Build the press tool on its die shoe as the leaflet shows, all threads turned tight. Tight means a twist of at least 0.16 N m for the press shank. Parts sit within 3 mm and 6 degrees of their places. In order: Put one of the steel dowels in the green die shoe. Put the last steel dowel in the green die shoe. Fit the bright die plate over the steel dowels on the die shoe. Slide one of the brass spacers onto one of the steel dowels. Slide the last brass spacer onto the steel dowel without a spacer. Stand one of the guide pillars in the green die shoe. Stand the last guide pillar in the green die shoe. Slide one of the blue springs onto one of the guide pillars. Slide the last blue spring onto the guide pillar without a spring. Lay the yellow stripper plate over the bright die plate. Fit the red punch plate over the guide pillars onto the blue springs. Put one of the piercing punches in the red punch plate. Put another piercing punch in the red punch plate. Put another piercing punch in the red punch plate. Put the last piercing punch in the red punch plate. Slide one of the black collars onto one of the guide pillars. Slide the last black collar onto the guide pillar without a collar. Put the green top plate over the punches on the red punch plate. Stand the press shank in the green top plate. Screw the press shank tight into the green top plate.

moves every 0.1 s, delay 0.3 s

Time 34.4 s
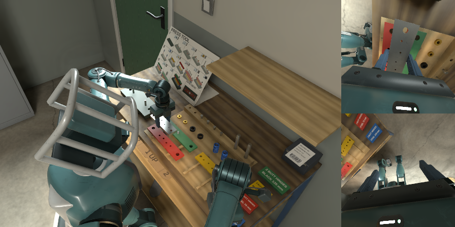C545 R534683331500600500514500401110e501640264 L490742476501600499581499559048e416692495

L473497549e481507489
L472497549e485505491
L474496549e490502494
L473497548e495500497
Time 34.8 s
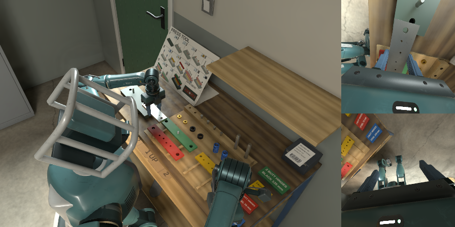C545 R534683331500600500514500401110e501640264 L479743496502600499581499559048e404698489

L474497547e498499499
L476498543e500499500
L480499537
L486499527
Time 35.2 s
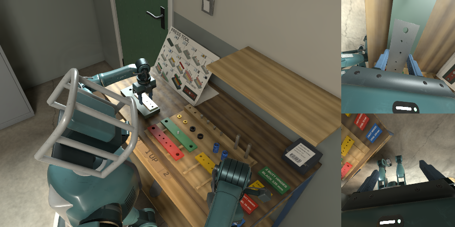C545 R534683331500600500514500401110e501640264 L467743517502600499581499559048e399700486

L492500517
L497500508
L500499503
L501498501
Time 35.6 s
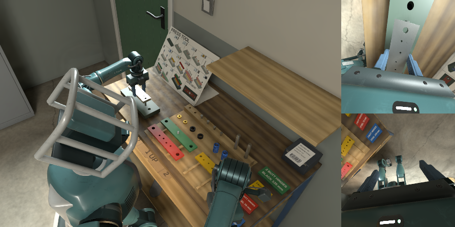C545 R534683331500600500514500401110e501640264 L458744532502600499581499559048e399699486

hold
hold
hold
hold
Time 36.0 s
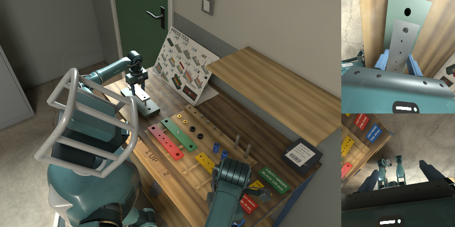C545 R534683331500600500514500401110e501640264 L457745534501600500581499559048e399699486

hold
L500496499
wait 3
L500498499
L500500499
L501502500
L501503500
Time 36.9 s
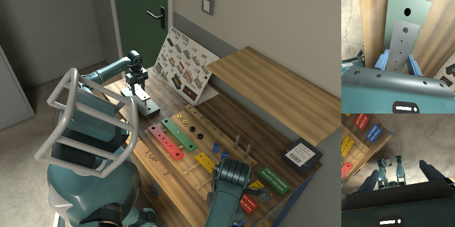C545 R534683331500600500514500401110e501640264 L457744534501600500581499559048e399698486

L501505500
L500508499
L499512500e500505499
L500514500
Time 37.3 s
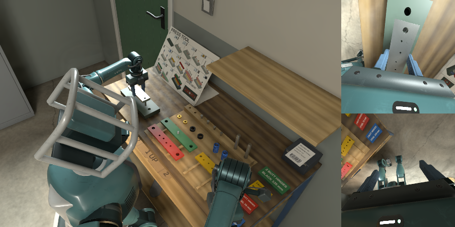C545 R534683331500600500514500401110e501640264 L457746534501600500581499559048e399698486

L500512500
L500509499
L500505499
L500502499
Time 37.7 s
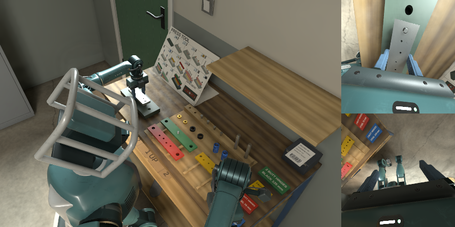C545 R534683331500600500514500401110e501640264 L457752534501600500581499559048e399700486

hold
hold
hold
L500501500500500500511
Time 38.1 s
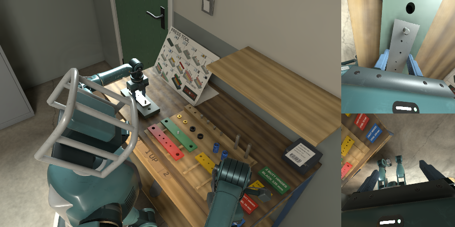C545 R534683331500600500514500401110e501640264 L457756534502600500581499559048e399700486

hold
hold
hold
hold
hold
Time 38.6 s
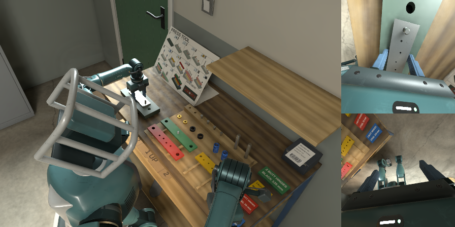C545 R534683330500600500514500401110e501640264 L457756534502600500581499559058e399700486

L500496499
L500489499
L504481498
L510474495e506499504
L518475490
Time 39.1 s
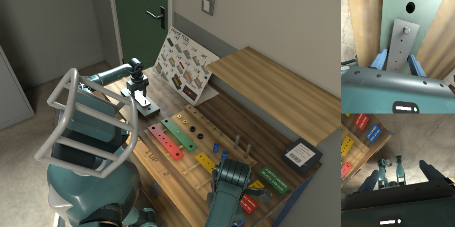C545 R534683331500600500514500401110e501640264 L457755534502600500581499559059e399700486

L526482486
L533490481500500501476
L540496478
L543499475e524493512
